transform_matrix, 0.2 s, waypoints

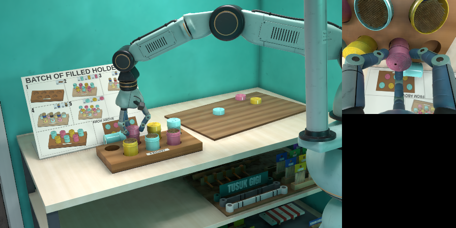R 475 505 87, 8 -3 -100, 44 90 1, 44, tips 0 -30 146, 25 15 146, -26 15 146. Base. Camera -816 958 602, 86 -40 -33, -44 -90 -5
matrix: -0.893 0.442 0.085 0.475 0.442 0.897 -0.029 0.505 -0.089 0.012 -0.996 0.087; gripper: 0.044; thumb: 0.000 -0.030 0.146; index: 0.025 0.015 0.146; middle: -0.026 0.015 0.146
base: 0.000 0.000 0.000

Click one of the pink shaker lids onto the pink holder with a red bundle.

matrix: -0.893 0.442 0.087 0.474 0.441 0.897 -0.029 0.504 -0.091 0.013 -0.996 0.082; gripper: 0.029; thumb: 0.000 -0.013 0.139; index: 0.005 0.004 0.137; middle: -0.007 0.004 0.137
